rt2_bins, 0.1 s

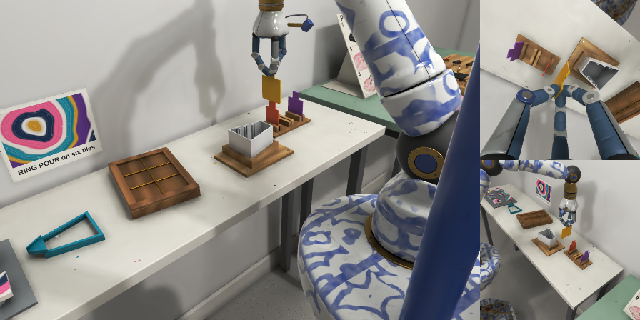R 577 -62 200, 2 -1 -100, -19 98 -2, 0, tips 0 -9 147, 6 4 146, -6 4 146. Base. Camera -196 470 492, 75 -42 -51, -51 -86 -4

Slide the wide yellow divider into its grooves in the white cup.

0 120 144 128 128 128 128 241 128 128 128 128 128 128 128 128 128 128 128 128
